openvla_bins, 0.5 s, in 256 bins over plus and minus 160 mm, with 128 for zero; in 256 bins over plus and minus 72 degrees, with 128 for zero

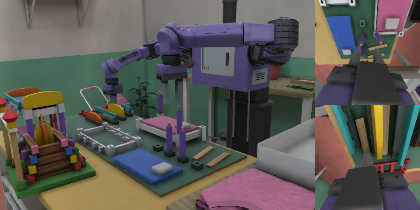R -231 9 1594, 3 97 24, -78 18 -60, 0. L 51 -19 1026, 3 97 26, 89 -14 43, 39. Base. Camera 440, -3 -97 -25

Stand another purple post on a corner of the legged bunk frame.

128 128 128 128 128 128 0 123 158 126 127 118 125 107 128 128 128
